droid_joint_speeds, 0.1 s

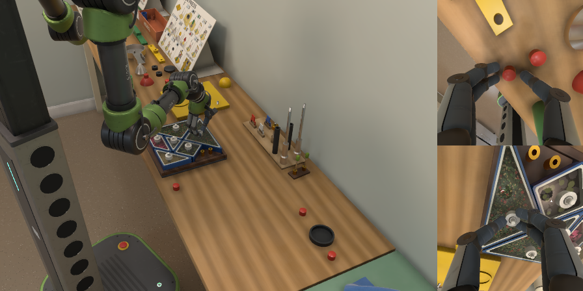R joints -26 -8 98 -16 -55 -155, 444 -72 863, -2 -1 -100, -99 -10 3, 12, tips 0 -13 145, 12 17 146, -12 16 146. L joints 47 27 46 38 -83 71, 472 555 820, -2 3 -100, 60 -80 -4, 32, tips 0 25 146, 12 -24 146, -12 -24 147. Torso joints 758. Base. Camera -346 -1024 1774, 53 57 -62, 73 -68 0

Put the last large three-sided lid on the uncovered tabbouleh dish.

[0.00, 0.00, 0.00, 0.00, 0.00, 0.00, 1.00, 0.000, 0.000, 0.000, 0.000, 0.000, 0.000, 0.000, -0.015, -0.004, 0.00, 0.00, 0.00, 0.00, 0.00, 0.00, 0.75, 0.000, 0.000, 0.000, 0.000, 0.000, 0.000, 0.000, 0.000, 0.000, 0.000, 0.000, 0.000, 0.00]
